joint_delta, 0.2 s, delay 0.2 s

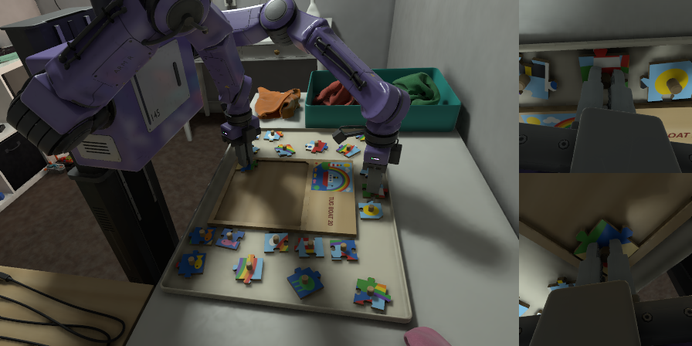R joints 129 -15 58 113 -46 -49 148, 265 87 31, 0 0 -100, -55 -83 0, 11. L joints 102 0 47 54 -30 -77 54, 609 39 26, 0 0 -100, -14 -99 0, 11. Torso joints 662. Base. Camera 575 -615 534, -29 76 -58, 95 29 -10

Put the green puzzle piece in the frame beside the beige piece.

R494503500499493497505496 L513503502507507492504496 B500500500
